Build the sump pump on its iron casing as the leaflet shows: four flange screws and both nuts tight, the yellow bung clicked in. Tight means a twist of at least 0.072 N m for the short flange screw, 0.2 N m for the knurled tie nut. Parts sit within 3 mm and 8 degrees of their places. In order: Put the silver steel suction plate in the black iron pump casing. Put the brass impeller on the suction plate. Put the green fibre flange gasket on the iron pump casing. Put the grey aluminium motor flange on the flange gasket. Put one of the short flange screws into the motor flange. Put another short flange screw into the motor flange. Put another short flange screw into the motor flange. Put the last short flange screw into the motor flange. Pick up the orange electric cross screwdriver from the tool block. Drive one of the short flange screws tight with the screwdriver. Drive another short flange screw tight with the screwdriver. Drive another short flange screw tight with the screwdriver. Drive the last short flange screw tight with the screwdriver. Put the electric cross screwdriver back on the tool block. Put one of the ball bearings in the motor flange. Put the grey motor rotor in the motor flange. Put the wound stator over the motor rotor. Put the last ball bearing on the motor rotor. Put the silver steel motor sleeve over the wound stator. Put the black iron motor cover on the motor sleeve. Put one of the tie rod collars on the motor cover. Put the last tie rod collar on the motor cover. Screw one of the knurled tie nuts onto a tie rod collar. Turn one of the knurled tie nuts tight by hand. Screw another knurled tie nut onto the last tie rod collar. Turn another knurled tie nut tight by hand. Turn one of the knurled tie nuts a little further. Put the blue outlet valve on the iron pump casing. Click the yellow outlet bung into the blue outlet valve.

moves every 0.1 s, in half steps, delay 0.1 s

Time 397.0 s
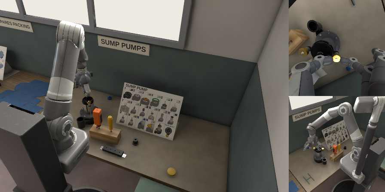C536 R405705538501600499466501594018t500478658i530609668m500519660r470609669e420575463

R500502500502604500500t500505498i500496503m500494498r500496502
R500502500502606500500i500493504r500495503
R500502500500604500500t500506497m500493497r500494504
R502502500500604500500i500494503r500493504
R502502500500604500500i500494503r500493503
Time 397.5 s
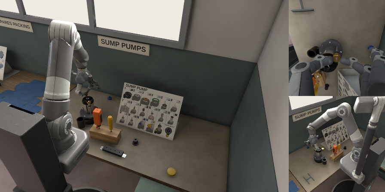C536 R405705538500600499562501578018t500478658i530602673m500519659r470602673e413574463

R502502500500604500500i500494503r500495502
R502502500500604500500
R502502500498604498500
R500502500498604500500
R500502500500598500500
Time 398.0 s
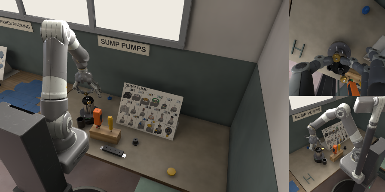C536 R405705538499600499599501488018t500478658i530596676m500519660r470596675e405573462

R502502500500560500500i500498501r500499501
hold
hold
hold
R500500500500500500500
